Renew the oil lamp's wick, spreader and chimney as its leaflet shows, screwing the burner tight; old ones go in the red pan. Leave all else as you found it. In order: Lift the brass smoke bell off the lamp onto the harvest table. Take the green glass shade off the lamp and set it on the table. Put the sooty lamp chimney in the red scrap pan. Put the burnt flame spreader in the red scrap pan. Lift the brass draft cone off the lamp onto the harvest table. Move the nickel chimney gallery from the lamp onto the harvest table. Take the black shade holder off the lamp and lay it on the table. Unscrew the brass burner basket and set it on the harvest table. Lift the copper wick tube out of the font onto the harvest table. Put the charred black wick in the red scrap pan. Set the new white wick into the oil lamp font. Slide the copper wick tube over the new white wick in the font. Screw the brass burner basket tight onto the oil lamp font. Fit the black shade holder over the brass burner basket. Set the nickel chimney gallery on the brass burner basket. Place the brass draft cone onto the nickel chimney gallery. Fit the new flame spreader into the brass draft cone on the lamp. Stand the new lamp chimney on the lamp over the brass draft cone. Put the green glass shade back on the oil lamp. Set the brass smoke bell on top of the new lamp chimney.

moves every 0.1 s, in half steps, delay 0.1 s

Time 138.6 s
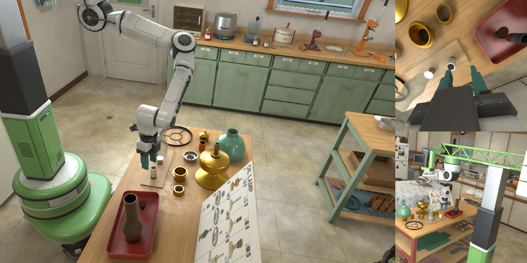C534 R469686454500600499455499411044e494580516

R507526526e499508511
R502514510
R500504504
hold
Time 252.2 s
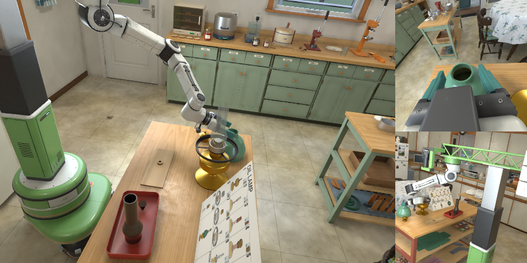C534 R562678517591542505506500400080e475604574

R520508501
hold
hold
hold
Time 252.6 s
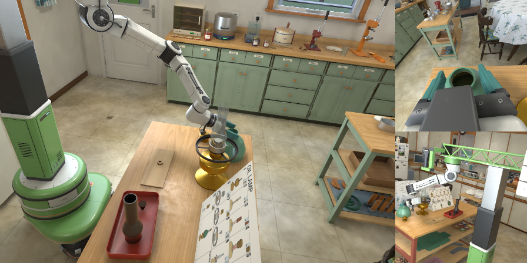C534 R567680518591542505506500400080e476604571

R500500500500500500471
hold
hold
R500498500
hold
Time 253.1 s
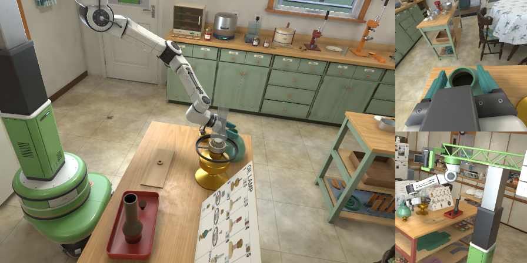C534 R566680518591542505506500400068e476605571

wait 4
R500498500500500500490
hold
hold
hold
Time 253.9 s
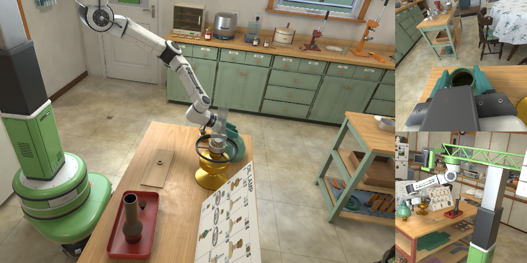C534 R566680518591542505506500400058e476605571

hold
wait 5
R500480500
R500458500
R500426500500498500500e511458523
